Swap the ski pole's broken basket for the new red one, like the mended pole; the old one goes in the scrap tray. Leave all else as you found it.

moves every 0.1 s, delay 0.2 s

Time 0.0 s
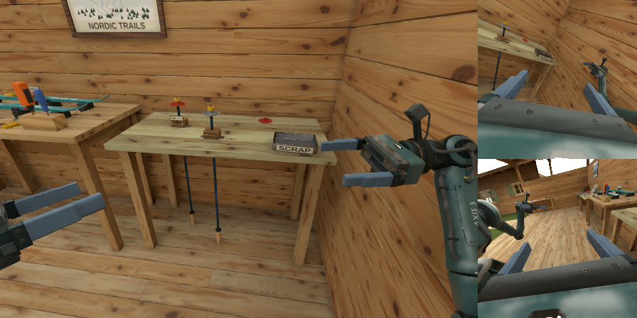C528 R544552340400507499499496600110e591598285 L446550313565507576574471439110e400610233 E493529

hold
R500498500 L500498500
R500492500e500492500 L500492500e500492500
R500485500e500484499 L500485500e501485499
R500479500e500479500 L500479500e500479500
R500475500e501477502 L500475500e497476504
R500474500e501477502 L500474500e496476504
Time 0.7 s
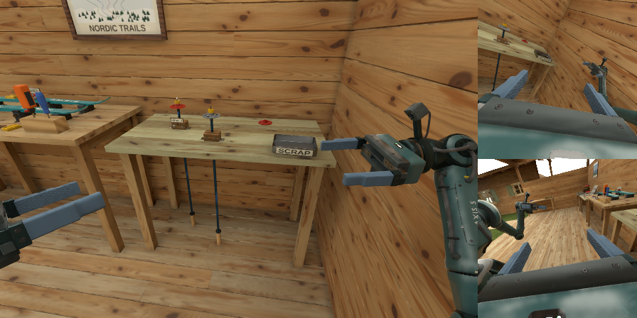C528 R544551340400507499499496600110e591599285 L446550313565507576574471439110e400611233 E493529

R500477500e500478501 L500477500e499478501
R500479500e500479500 L500479500e500479500
R500480500e500480500 L500480500e501480500
R500481500e500480499 L500481500e501481499
R500481500e500480499 L500481500e501480499
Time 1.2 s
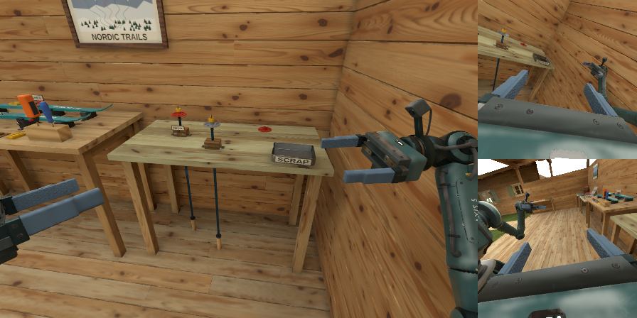C528 R544550340400507499499496600110e591598286 L446548313565508576574471439110e399610234 E493529

R500479500e500479500 L500479500e500479500
R500479500e500479500 L500479500e500479500
R500483500e499481498 L500484500e503482496
R500490500e499487497 L500491500e505488493
hold
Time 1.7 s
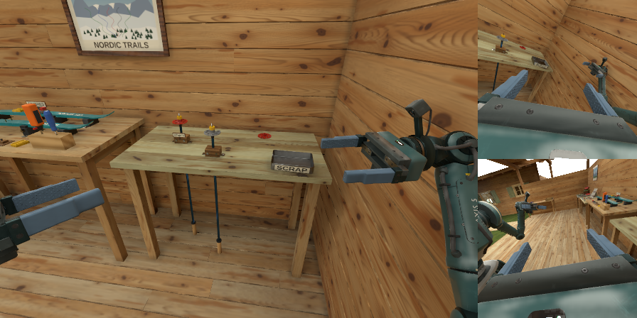C528 R544550340400507499499496600110e591598286 L446549313565508576574471439110e399610234 E493529

hold
hold
hold
L500499500
B501500500
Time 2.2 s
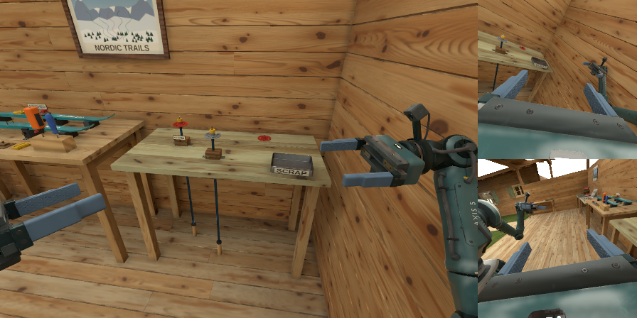C528 R544552340400507499499496600110e591598285 L446550313565507576574471439110e400610233 E493529

B505501500
B511501499
B517502499
B523503498
B528504498
B534504498
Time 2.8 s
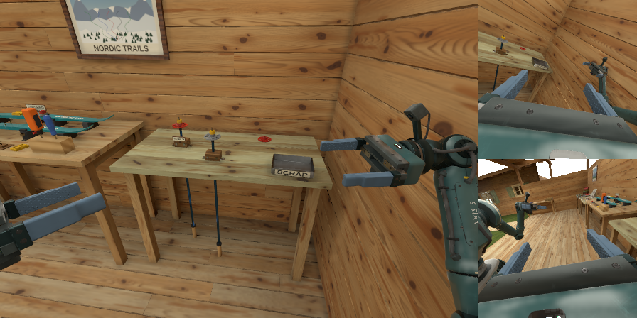C528 R544551340400507499499496600110e591598285 L446550313565507576574471439110e400610233 E493529

B539505498
B545506497
B549506497
B553506496
B557507496
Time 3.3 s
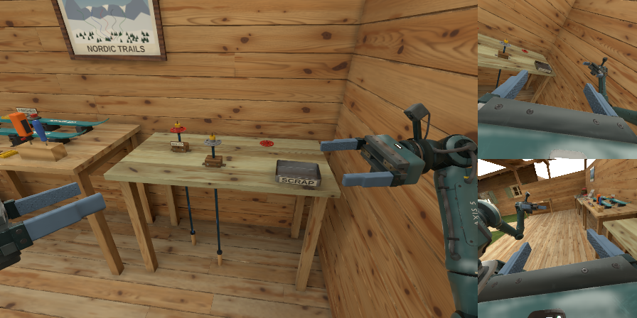C528 R544551340400507499499496600110e591598285 L446550313565507576574471439110e400610233 E493529

B561508496
B564508496
B567508496
B569508496
B571509495
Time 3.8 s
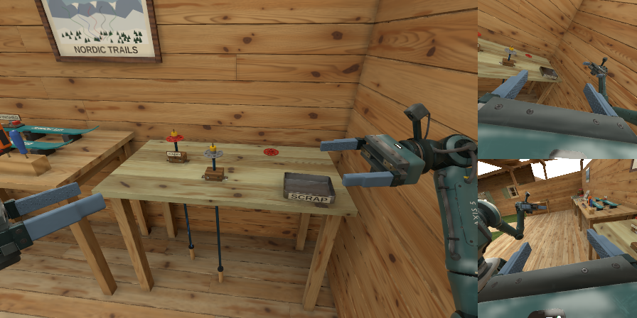C528 R544551340400507499499496600110e591598285 L446550313565507576574471439110e400610233 E493529

B573509495
B573509495
B573509495
B573509495
B573509495
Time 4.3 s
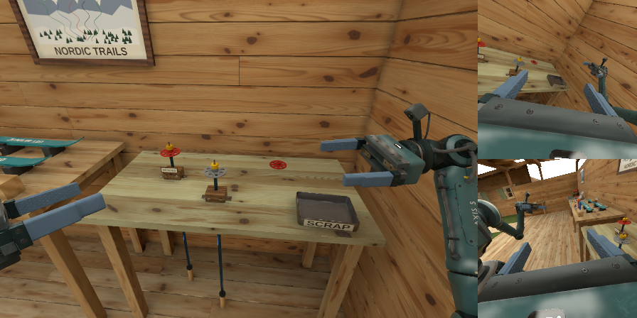C528 R544551340400507499499496600110e591597285 L446550313565508576574471439110e400610233 E493529

B572509496
B570509496
B568508495
B566508495
B563507496
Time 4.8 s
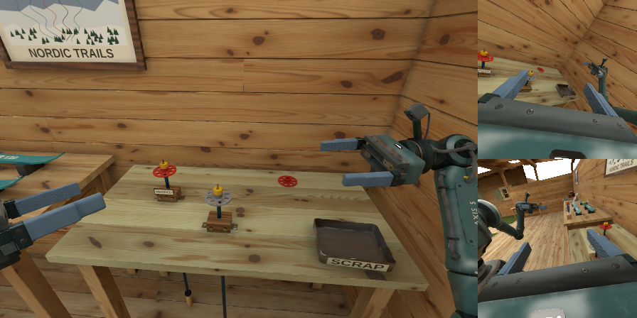C528 R544551340400507499499496600110e591597285 L446550313565508576574471439110e400610233 E493529

B559507497
B555507496
B551507496
B547506497
B542505498
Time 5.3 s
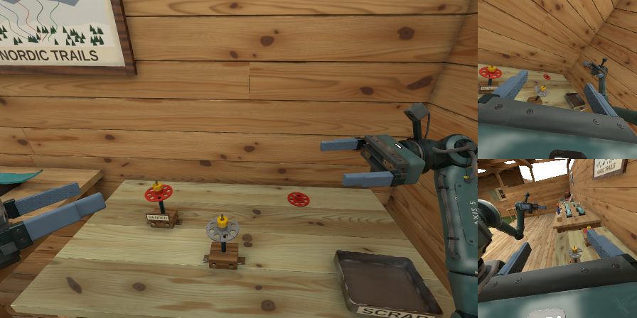C528 R544551340400507499499496600110e591597285 L446550313565508576574471439110e400610233 E493529

B537504498
B531504498
B525503498
B520503498
B514502499
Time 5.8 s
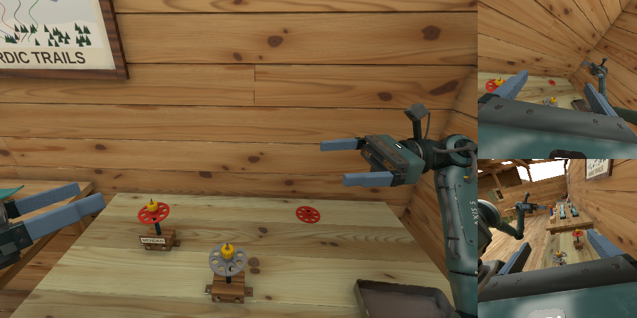C528 R544551340400507499499496600110e591597286 L446550313565508576574471439110e400610234 E493529

B508501500
hold
hold
hold
hold
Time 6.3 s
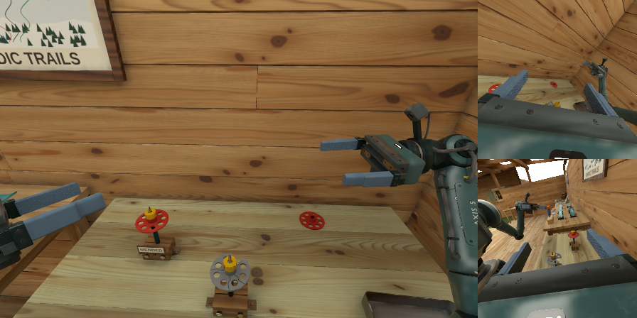C528 R544551340400507499499496600110e591597285 L446550313565508576574471439110e400610233 E493529

hold
E495505
E475523
E449547
E431564
E435560
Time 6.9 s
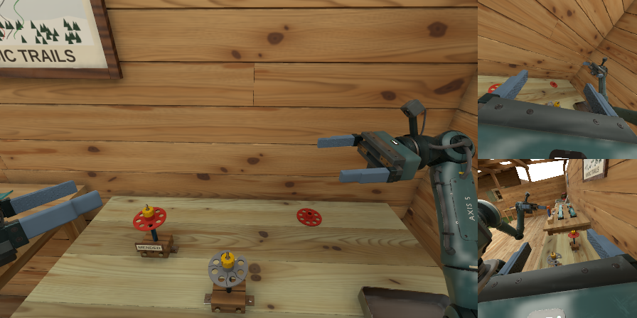C530 R541551342400507497496496600110e589597287 L444550312563507577576471441110e400609230 E492530

E457540
hold
hold
hold
hold
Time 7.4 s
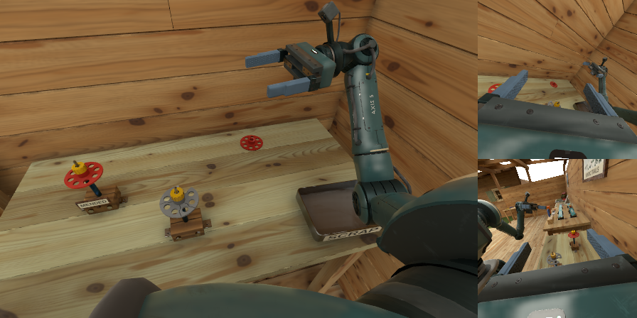C545 R508545351405507469469496595110e569591312 L423544295539507592589471464110e403603205 E476545

hold
hold
R501504500499502496500 L504504505497500505500
R502509500497506491500 L510509512494501511500
R505516501494511485500 L521516520490503519500
R507521501492516480500 L529522526486505525500
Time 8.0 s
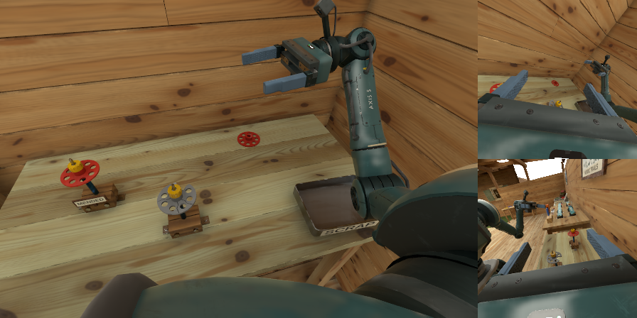C545 R507546351405510470470498595110e569591312 L423545296538512592591475466110e402602204 E475546

R508525501491519477500 L535525528483507528500e469462555
R509527501491522476500 L537525526482509529500e482463568
R510527501491524477500 L539525523482511529500e496464573
R511526501492525479500 L540526520481513528500e508466572
R512525501493526480500e519492492 L540526517480516527500e517465567
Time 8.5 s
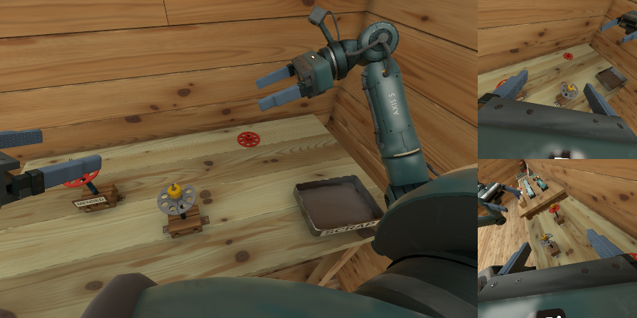C545 R511558351411545498507518598110e583589307 L440557309533553578590508457110e387586227 E475546

R512525501494527481500 L539526514479518525500e516458558
R512525501495528483500 L535527511478519523500e513450548
R512524500496529484500 L528527509478520521500e515448540
R512522500498529485500 L522524508478521518500e519451534
R512520500499528487500 L516522507478521515500e523457529
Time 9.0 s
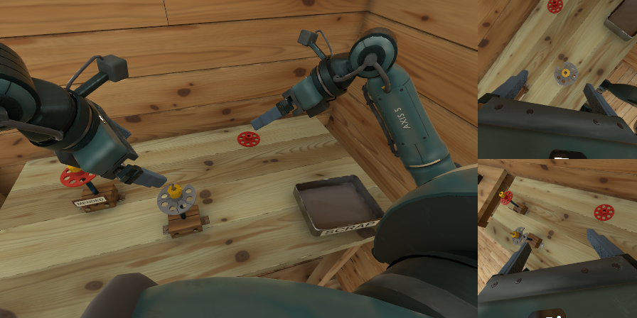C545 R517572352440574530560517578110e594584303 L460571318517589542562523425110e394564260 E475546

R511517500500523490500e501493505 L509517506481518512500e522467522
R509512500501518492500e506486506 L505512505485514508500e519474516
R506508500501513495500e506486506 L502507504489510505500e513482510
R503505500501508497500e504490504 L500503502494506503500e508488506
Re504493503 L500501501497503501500
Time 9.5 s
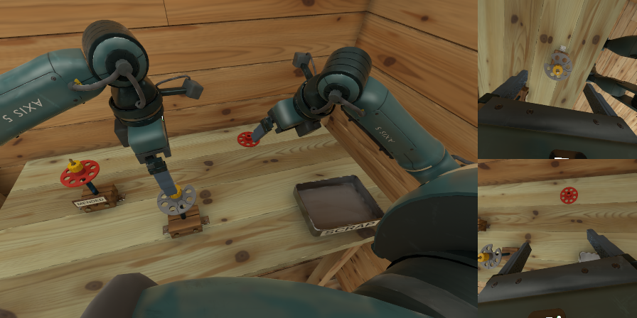C545 R522581352473583550589502545110e596580306 L466581321502600504530504405110e404543274 E475546

R500501500500501499500e504493502 L500500501e501492500
Re503495501 L500500500500500500500
R500500500 L500500500
hold
hold
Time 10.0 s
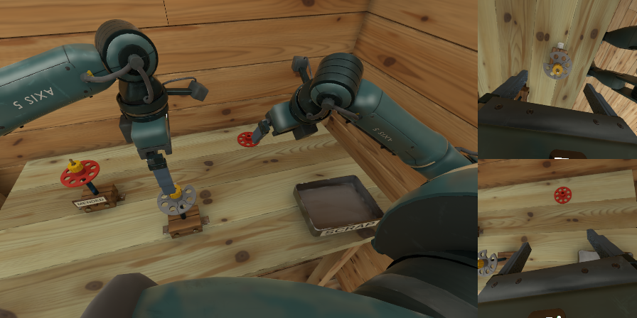C545 R523582352478583551592500540110e598575307 L466581321500600500526500403110e407539276 E475546

L499508499500500500460
L498518498500500500460
L497525498500500500460
L498529499500500500460
L499527499500500500460
L499524499500500500462
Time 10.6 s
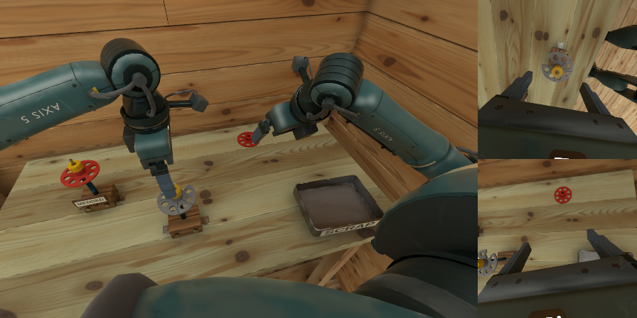C545 R523582352478583551592500540110e598575307 L465588321500600500526500403089e406542275 E475546

L500519500
L500515500
L500510500
L500506500
hold
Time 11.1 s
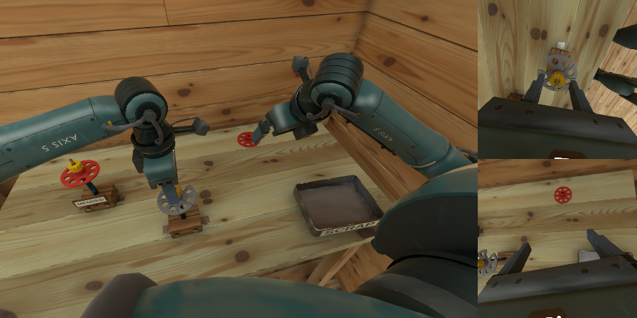C545 R523582352478583551592500540110e598575307 L465600321500600500526500404044e405548274 E475546

hold
L500500500500500500460
L500500500500500500460
L500500500500500500460
L500500500500500500467
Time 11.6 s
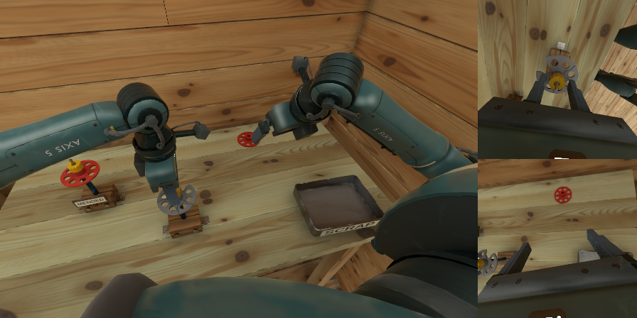C545 R523582352478583551592500540110e598575307 L465601321500600500526500404038e405549274 E475546

hold
hold
L500500499500497500500
L500500499500478500500
L500500499499457500500
L500500499499448500500
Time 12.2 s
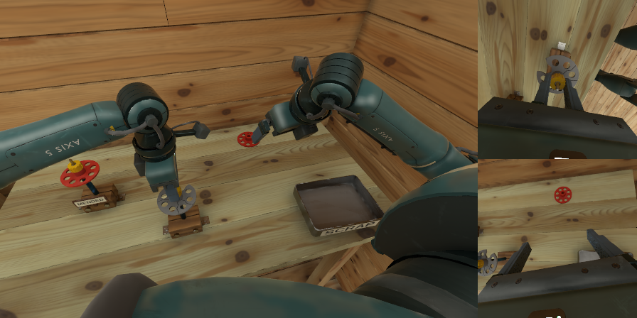C545 R523582352478583551592500540110e598575307 L465601321500600500527500404026e405549274 E475546

L500500499500447499500
L500500500500447499500
L500500500499446499500
L499500500499446499500
L499500500500447499500
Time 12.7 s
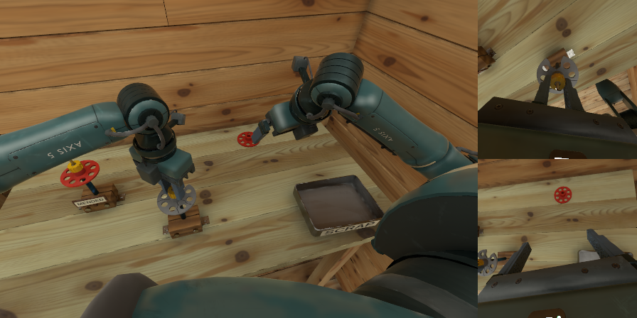C545 R523582352478583551592500540110e598575307 L465601321500600501592501461026e406551274 E475546

L498500500500447499500
L498500500500446499500
L498500500500446499500
L497500500500446499500
L497500500500446499500
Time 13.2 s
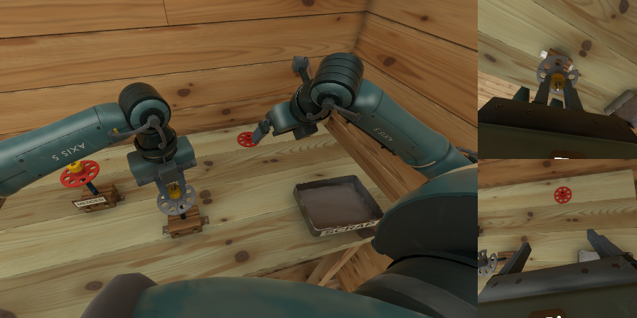C545 R523583352478583551592500540110e597575307 L465601320499600500583500555026e406554274 E475546

L497500499500446499500
L497500499500446499500
L496500499500450500500
L496500498500469500500
L496500498500488500500
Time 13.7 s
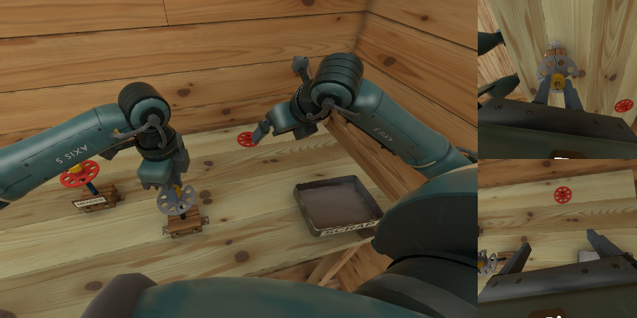C545 R523583352478583551592500540110e597575307 L466601321500600500499500600026e407557274 E475546

hold
L496500498499500501500
hold
hold
L497500498499500501511
L497500498499504501500
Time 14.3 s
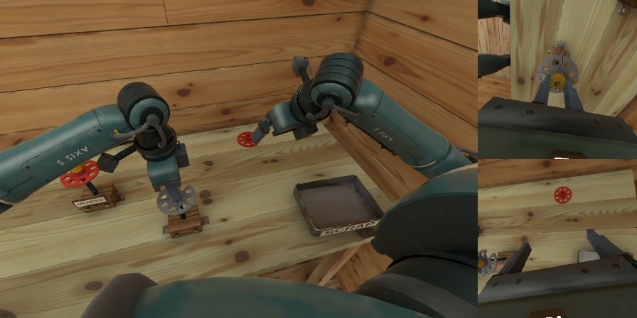C545 R523583352478583551592500540110e597575307 L466601321501600501471500596026e407558273 E475546

L499499499500524501500
L500499501500544501500
L500500501500554500500
L500500500500556500500
L500500500500556500500
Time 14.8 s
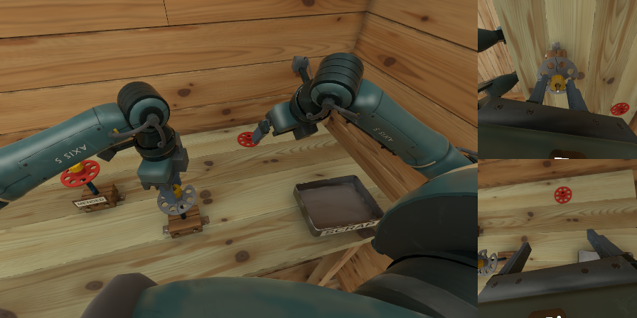C545 R523582352478583551592500540110e598575307 L465601321500600500514500599037e407557274 E475546

L500500500500555501500
L500500500501555501500
L500500500501556500500
L500500500500556500500
L500500500500556500500
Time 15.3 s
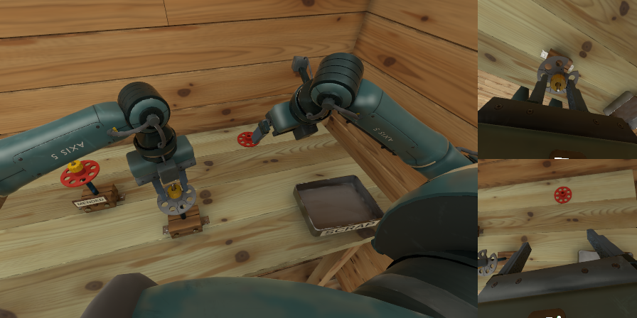C545 R523582352478583551592500540110e598575307 L465601321500600500592500539037e406553274 E475546

L501499500500556500500
L500499500500556501500
L500500500500556501500
L500501500500556500500
L500500500500556500500
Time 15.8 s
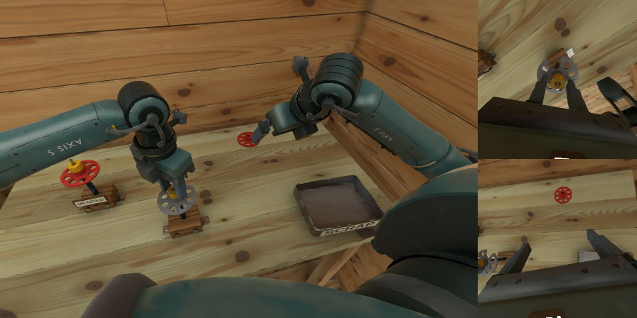C545 R523582352478583551592500540110e598575307 L465601321499600500580500440037e406550275 E475546

L500500500501556500500
L500500500500555500500
L500500500500555500500
L500500500500556500500
L500500500501556501500
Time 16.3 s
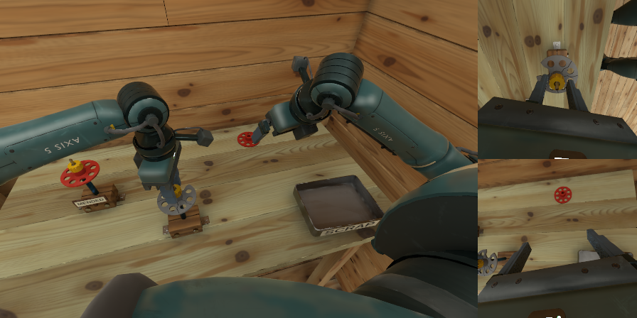C545 R523582352478583551592500540110e598575307 L465601321500600500490500401037e405547275 E475546

L500500500501556501500
L500500500500556501500
L500500500500556500500
L500500500500556500500
L500500500500556501500
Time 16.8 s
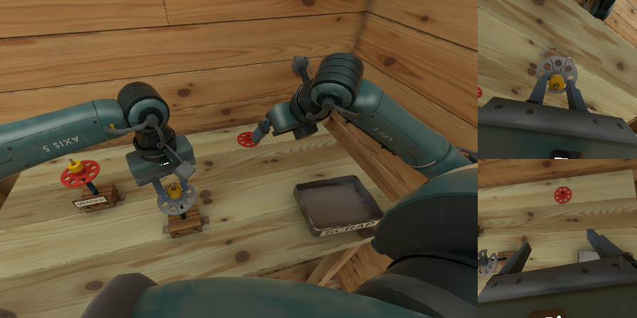C545 R523582352478583551592500540110e598575307 L465601321500600500405500468037e405545275 E475546

L500500500500556501500
L500500500500556500500
L500499500500552500500
L500499500500532501500
L500500500500512500500
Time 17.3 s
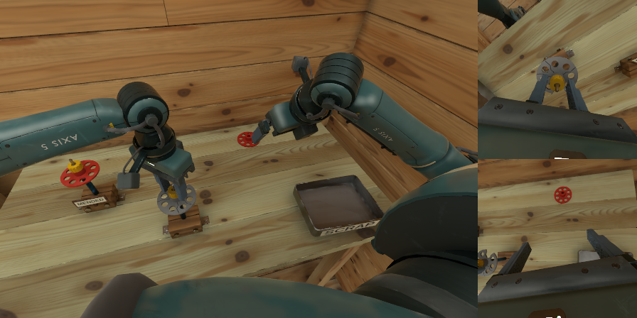C545 R523582352478583551592500540110e598575307 L465601321500600500417500556037e405544275 E475546

L500500500500502500500
L500500500500500500463
hold
hold
hold
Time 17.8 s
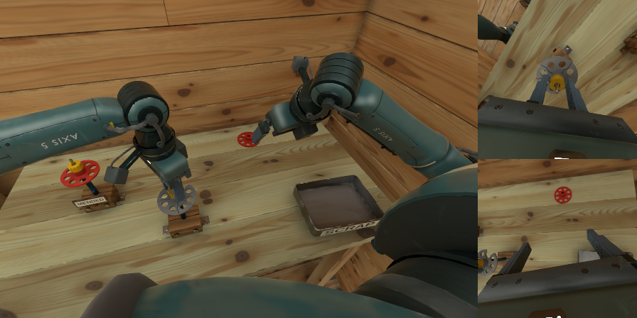C545 R523582352478583551592500540110e598575307 L465601321500600500430500572031e405544275 E475546

hold
hold
L500500500500496500500
L500500500500477500500
L500500500500456500500
L500500500500446499500
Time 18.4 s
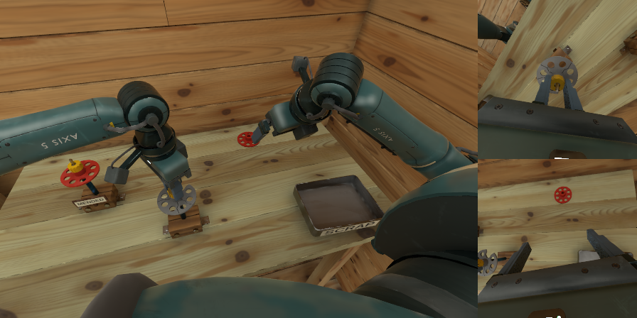C545 R523582352478583551592500540110e598575307 L465601321500600500429500570025e405544275 E475546

L500500500500444499500
L499500501500444499500
L499500501500445499500
L499500501500444499500e501507500
L499500500500444499500
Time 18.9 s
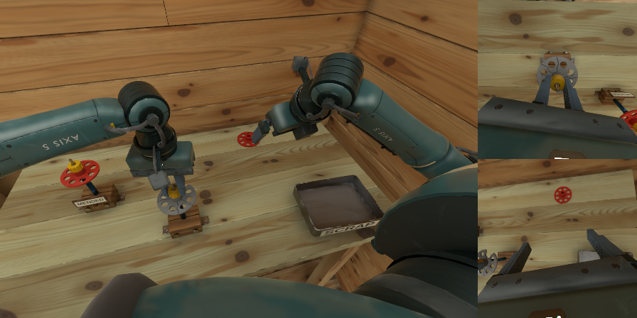C545 R523582352478583551592500540110e598575307 L465601321500600500401500485025e405545275 E475546

L499500500500443499500
L498500500500444500500
L498500500500444500500
L498500500500444500500
L498500499500444500500
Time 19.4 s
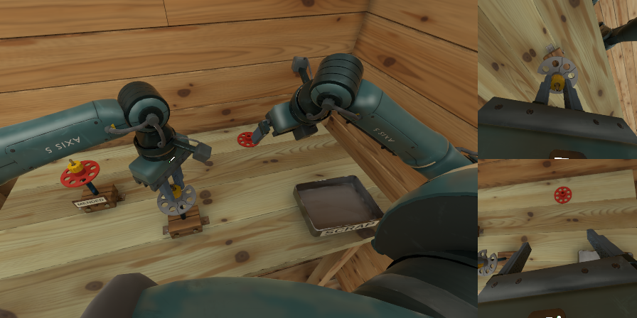C545 R523583352478583551592500540110e598575307 L465601321500600500463500407025e405547275 E475546

L498500499500444499500
L498500499499444499500
L498500499499444499500
L498500499499444500500
L498500499499444499500
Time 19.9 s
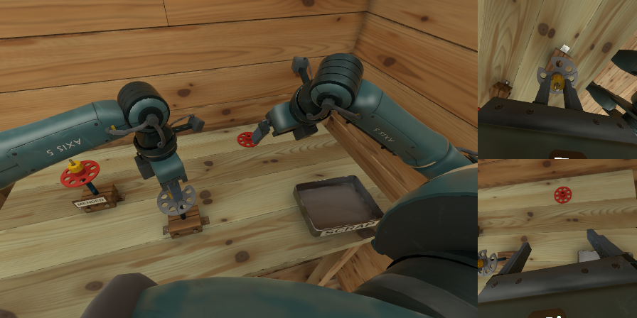C545 R523583352478583551592500540110e598575307 L465601321500600501561500421025e405549274 E475546

L499501498499444499500
L499501498499444499500
L499501498499444499500
L499501498499444499500
L499501498500444499500
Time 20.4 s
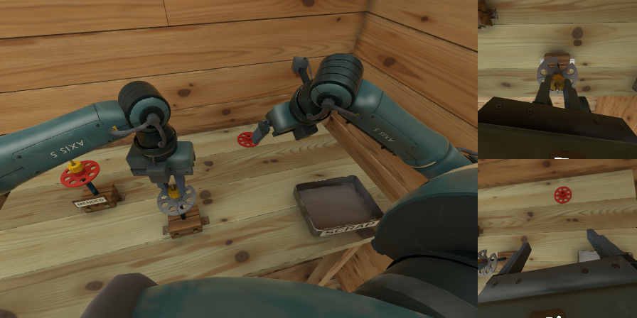C545 R523583352478583551592500540110e598575307 L465601321499600501599501512024e406552274 E475546

L499501498500444499500
L500501498500444498500
L500501499500444498500
L500501499500444499500
L500501499500448499500
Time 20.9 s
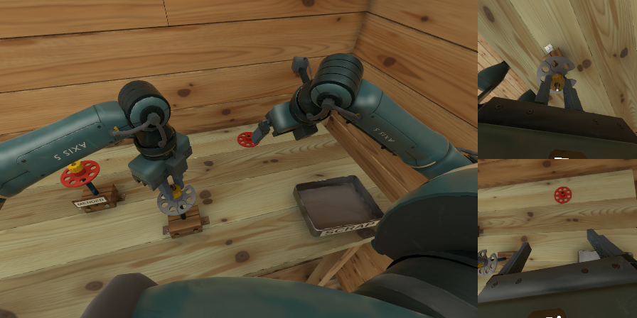C545 R523583352478583551592500540110e598575307 L465600321500600500531500595024e407556274 E475546

L500501499500467499500
hold
hold
hold
L500501499500500500512
